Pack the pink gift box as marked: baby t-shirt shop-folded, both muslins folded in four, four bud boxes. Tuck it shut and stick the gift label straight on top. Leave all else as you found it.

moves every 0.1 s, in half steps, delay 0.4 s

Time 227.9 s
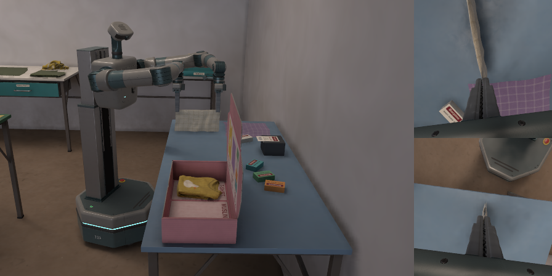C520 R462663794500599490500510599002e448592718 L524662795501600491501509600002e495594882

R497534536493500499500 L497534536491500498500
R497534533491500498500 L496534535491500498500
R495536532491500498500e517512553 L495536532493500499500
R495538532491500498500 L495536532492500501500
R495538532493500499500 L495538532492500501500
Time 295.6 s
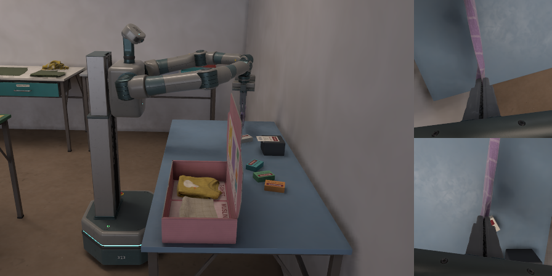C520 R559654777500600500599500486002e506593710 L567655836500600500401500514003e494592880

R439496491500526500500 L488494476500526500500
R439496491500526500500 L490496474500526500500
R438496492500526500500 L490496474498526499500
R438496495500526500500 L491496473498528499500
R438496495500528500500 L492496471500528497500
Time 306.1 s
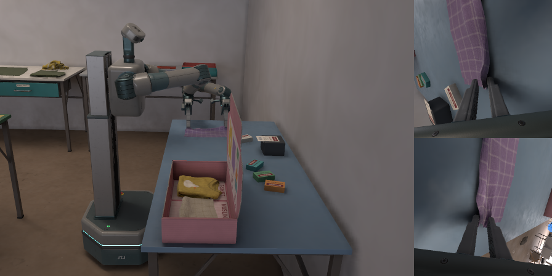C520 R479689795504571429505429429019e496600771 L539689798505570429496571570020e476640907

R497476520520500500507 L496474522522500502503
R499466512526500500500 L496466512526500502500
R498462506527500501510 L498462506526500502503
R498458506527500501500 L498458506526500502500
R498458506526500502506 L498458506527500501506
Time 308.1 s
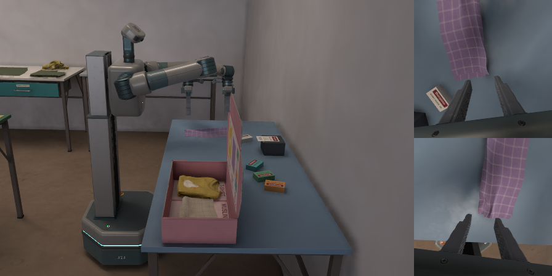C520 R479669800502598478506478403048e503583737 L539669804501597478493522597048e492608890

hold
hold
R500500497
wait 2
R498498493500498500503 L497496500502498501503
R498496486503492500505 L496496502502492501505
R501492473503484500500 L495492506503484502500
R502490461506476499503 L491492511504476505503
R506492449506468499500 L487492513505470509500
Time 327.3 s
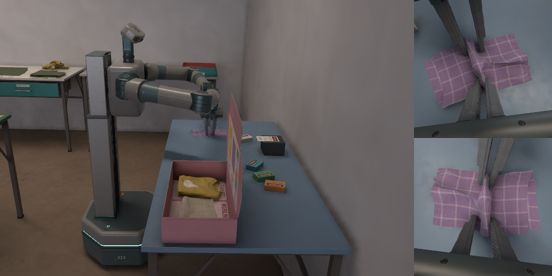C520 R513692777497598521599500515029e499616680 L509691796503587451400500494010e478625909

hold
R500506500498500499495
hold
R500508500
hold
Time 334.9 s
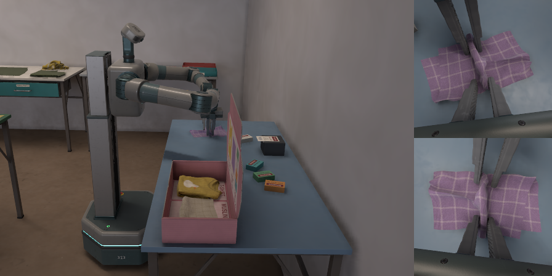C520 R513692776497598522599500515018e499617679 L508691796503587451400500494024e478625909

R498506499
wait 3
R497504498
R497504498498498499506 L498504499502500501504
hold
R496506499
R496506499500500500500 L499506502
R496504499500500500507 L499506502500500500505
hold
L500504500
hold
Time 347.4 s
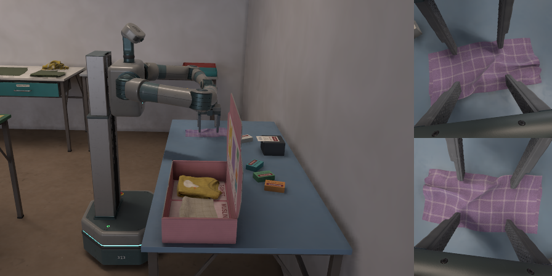C520 R511687776499598520600500507096e498613678 L508686797503588452400499493095e479622909

R501498493 L495496496
R501496486 L491492493497502500500
R503494480 L486488489497502500496
R504492472 L483486487496500499500
R505492468 L479486484496500499500
R506492466 L476486482496500499497
R507490465 L475486480496500499494
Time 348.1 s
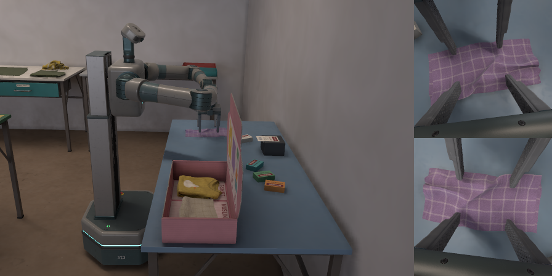C520 R511687775499598520600500507096e498613678 L508686796503588452400499493095e479622909

R507490465 L474488478496500499500
R507490465 L474490475496502499500
R504492465 L475494473493502499500
R503492467 L474496472493502499497
R503492470 L474498472
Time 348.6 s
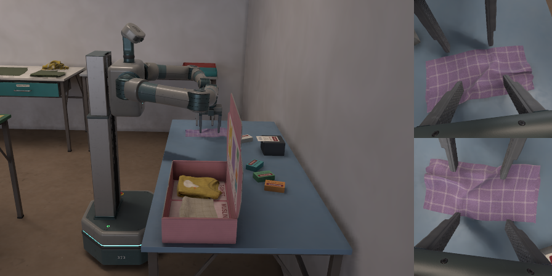C520 R512685769499598520600500507096e495613672 L504683793503586449400500494085e479622909

R504490472 L475500470496500499500
R504490472 L475502470e512506484
R504492472 L475502470496500499497e511508483
R502492474 L476504472496500499500e509512485
R503492477 L478504470494500501497e508516486
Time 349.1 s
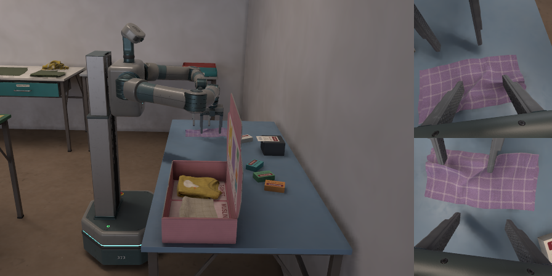C520 R514684762499598520600500507096e492612666 L499682788503584446400500494082e480624907

R502494478 L478508470494500501500e509518482
R501494483 L481510472494500501500
R500496487 L484518478496500499500
R499496494 L489526484
L495530491
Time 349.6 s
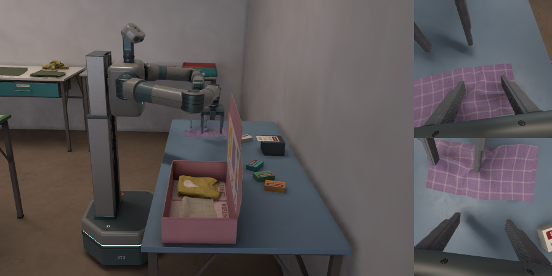C520 R515682756499598520600500507096e489611662 L495683781503582444400500494076e482626904

L500530497
L498522509
L497512523
L497502533
L495500536
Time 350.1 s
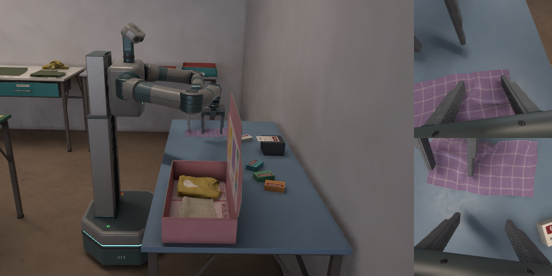C520 R515682754499598520600500507096e488611660 L492687777503581441400500494076e483630901

L495498536
L496500535
L497498536
L497498536e477488533
L496498538e477486530
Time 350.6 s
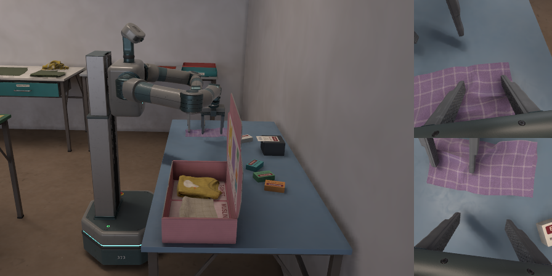C520 R515682754499598520600500507096e488611660 L492690781503581441400500494076e480632905

L495498536
R498498503 L495498536
R496498505 L495498536
R495498509 L495500536
R494498511 L495500536
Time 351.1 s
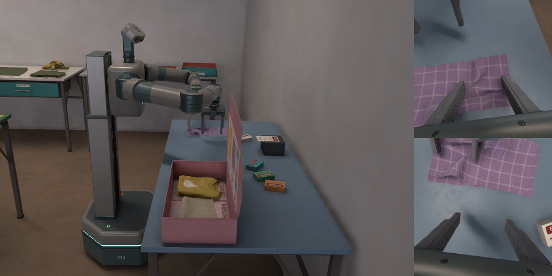C520 R515682754499598520600500507096e488611660 L492690789503581441400500494076e475631912

R493498515 L495498536
R492498517e507494511 L496498535
R491498521 L499496534
R492498524 L500494533
R491498528 L504488528
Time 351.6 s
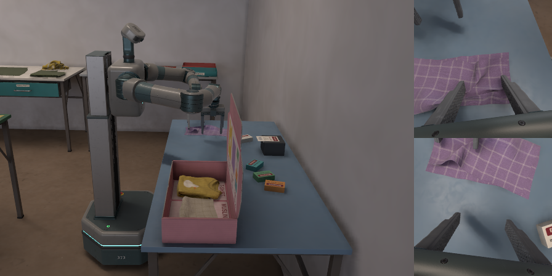C520 R515682755499598520600500507096e488611661 L491690796503581441400500494076e469629918

R491498531 L507482523
R489498534 L511476516
R489500534 L511472511500500500504
R489500534 L514472505503500500500e509476495
R491498534 L517472501506500499505
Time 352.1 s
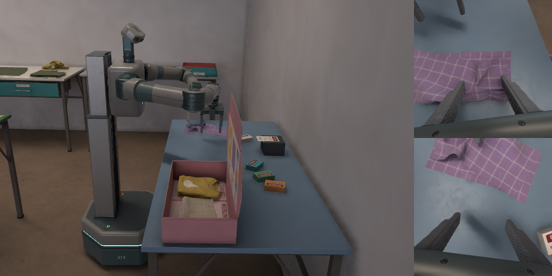C520 R514682759499598520600500506096e491610664 L491689803503581441400500494076e464628924

R492498529 L521474496507500501500
R494498528 L523476493509500502504
R493498522 L525478491510500500500
R494498521 L524480488510500500504
R494498518 L527482485510500500500
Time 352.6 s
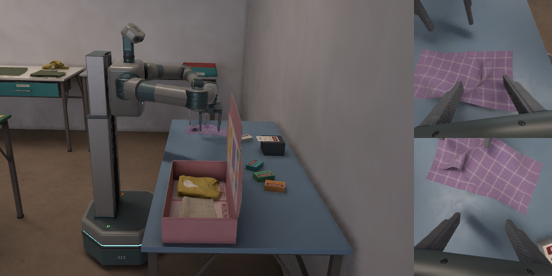C520 R512682767499598520600500507096e494610670 L494684806504581442400500494085e463624925

R493498515 L525484484508500499500
R494498511 L523488483507500501500
R495498509 L519490485506500499503
L515492487504500501500
L509494492
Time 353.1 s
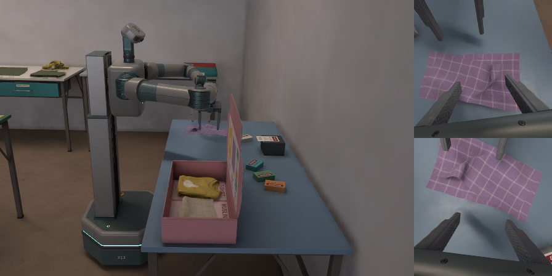C520 R511682772499598520600500507096e497610675 L499680804503585447400500494093e470619920

L505496494
hold
hold
hold
R498500496 L496498499503500500497
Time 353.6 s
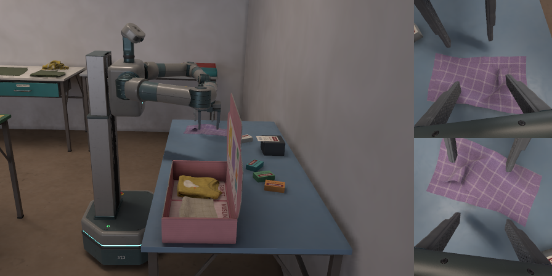C520 R510682773499598520600500507096e497610676 L503678801502587451400500495096e475617915

R499498492 L491498498504502498490
R499498484 L484500495506506499500
R500496477 L476502492508510499489
R502496471 L470504487513514500500
R503494467 L465506486516516499488
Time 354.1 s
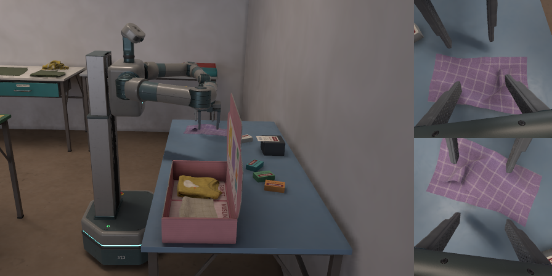C520 R510682773499598520600500507096e497610676 L504678801502587452400500494086e475617914

R503494464 L463508486517518501500
R503492464 L463510486516518499493e531484460
R504492465 L463512486513516500500
R505490468 L464514487510510500495
R505490471 L466518489506506499500
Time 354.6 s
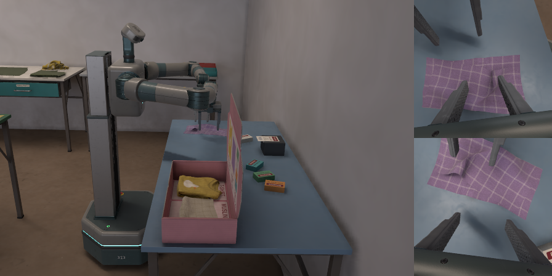C520 R511681768499598520600500507096e495610672 L499679799499591458400500503063e479615910

R503490477e487492477 L472522491
R501492483e493492489 L481528492
L488532496
L494532498
L497530500
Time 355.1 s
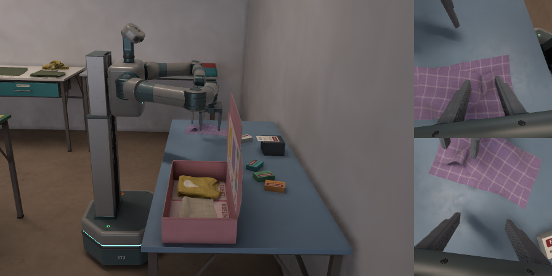C520 R512680761499598520600500507096e492610666 L492682796496594466401500511051e484613904

L497524500
L497516500
hold
hold
L500500500
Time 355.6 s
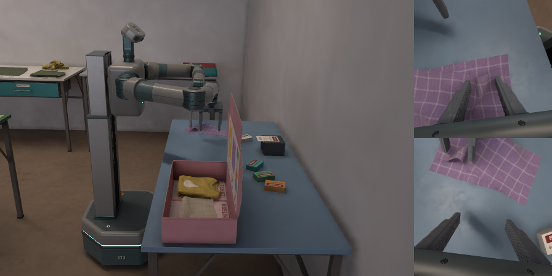C520 R512679760499598520600500507096e491609664 L490689795496594466401500512051e484618902

hold
hold
hold
L497498500500500500484
hold
hold
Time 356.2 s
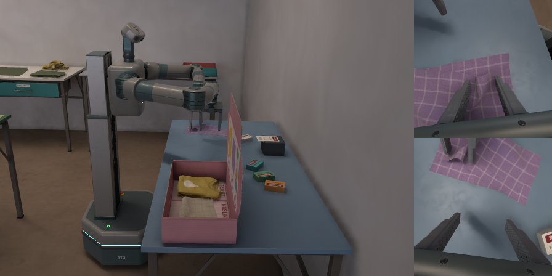C520 R512679760499598520600500507096e491609664 L490691796496594466401500512051e484619902

hold
L498498499500500500485
hold
hold
hold
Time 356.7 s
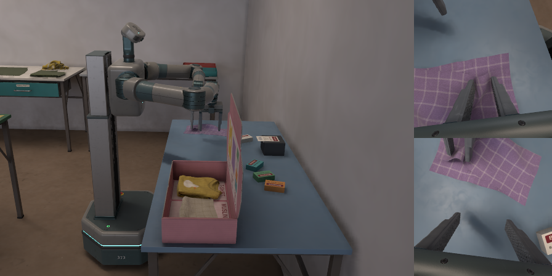C520 R512679760499598520600500507096e491609664 L490691796496594466401500512035e484619903

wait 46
L497498500500500500490
hold
L497498500500500500497
hold
L499500502500500500503
hold
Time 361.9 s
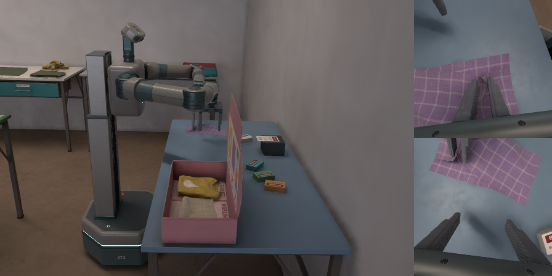C520 R512679760499598520600500507096e491609664 L490691795496594466401500512011e484619902

L499500502500500500495
L498498499
hold
hold
hold
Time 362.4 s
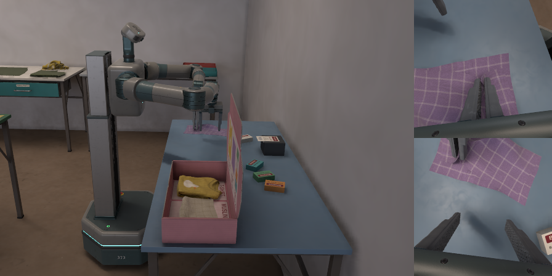C520 R512679760499598520600500507096e491609664 L490691796496594466401500512008e484619902

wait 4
L497498498
L498498493
L497496488
L497496485
L498496483
L498496483
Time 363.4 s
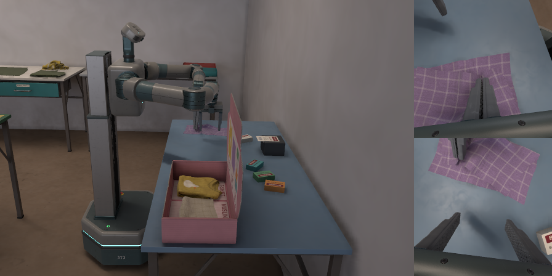C520 R512679760499598520600500507096e491609664 L490691795496594466401500512002e484619902

L496496482
L496496482
L496496482
L498496483
L497496485
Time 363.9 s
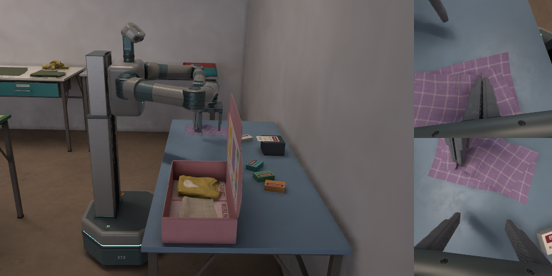C520 R512679760499598520600500507096e491609664 L490690792496594466401500512002e486619900

L497496488
hold
L498496496
hold
hold
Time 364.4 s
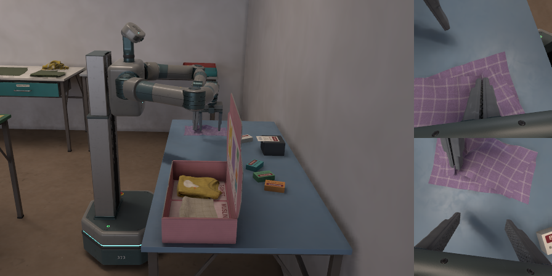C520 R512679760499598520600500507096e491609664 L490690788496594466401500512002e488619896

hold
R496500502504502501500
R491500505508502499505
R483504509517500501500
R475504513523500500507
R467508520532500502500
R463510525536500503505
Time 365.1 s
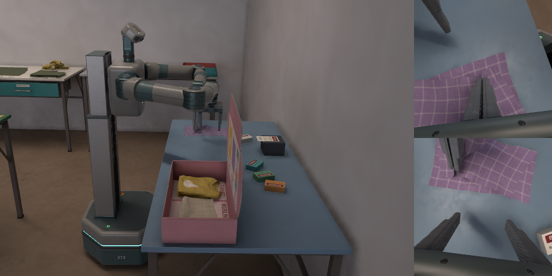C520 R512679760499598521600500506096e491609664 L490689788496594466401500512002e489619895

R461510528540500503500
R460508529540500503500
R460508529534500501500
R460506532527500501500
R460508532520500500500
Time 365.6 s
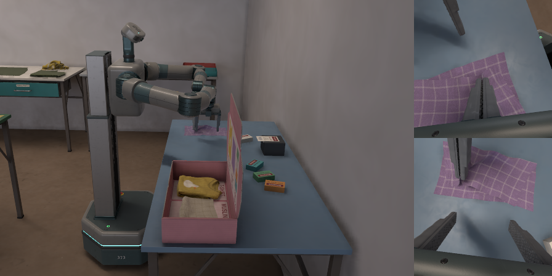C520 R508681763498593537600500506111e485615657 L490689788496594466401500512002e489619895

R460506535516500502500
R462508536513500503500e500520503
R463506537512500501500
R465512536514500501500
R468516531514500501500
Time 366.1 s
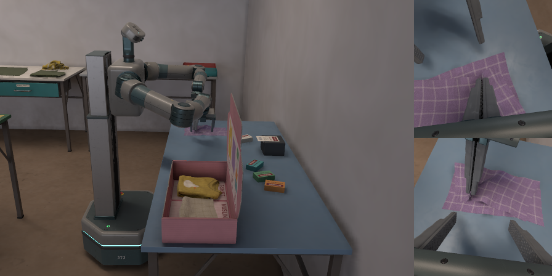C520 R500683769497582557600500506111e478624649 L490689788496594466401500512002e489619895

R477524523513500500500
R487528513
R494526505
R498518503
R499510502
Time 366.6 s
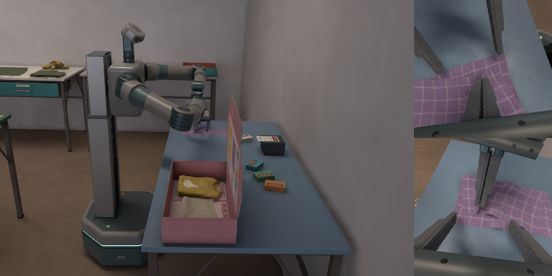C520 R493685776496576564600500506111e477629650 L490689788496594466401500512002e489619895

hold
hold
hold
hold
R497500500
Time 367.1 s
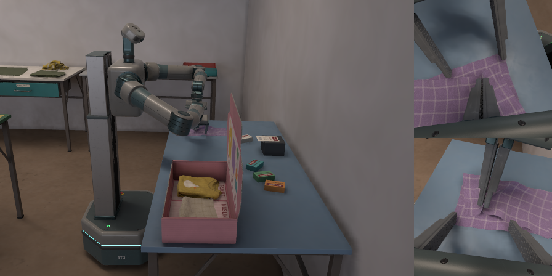C520 R491690778496574567600500506111e476634650 L490689788496594466401500512002e489619895

R497502500
R497504500
R499506502
R499506502
R499506502
hold
R497506500500500500500
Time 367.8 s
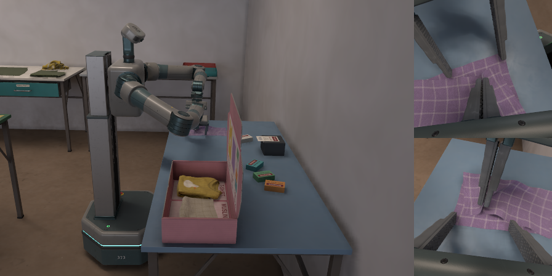C520 R491691777496574567600500506111e476634650 L490689788496594466401500512002e489619895

hold
R497504500
hold
R497502500
hold
